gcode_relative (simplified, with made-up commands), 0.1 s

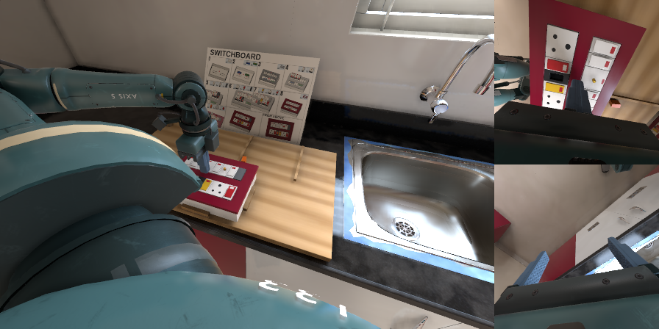R 390 -545 301, 0 0 -100, 0 100 0, 110. L 261 419 94, 0 0 -100, 88 47 0, 0. Base. Head 47 43. Camera 85 61 467, 49 53 -69, 74 -68 0

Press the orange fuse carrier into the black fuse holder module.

T2 G91 G1 X15.5 Y0.1 Z2.9 A-0.1 B0.1 C0.9 S0.0
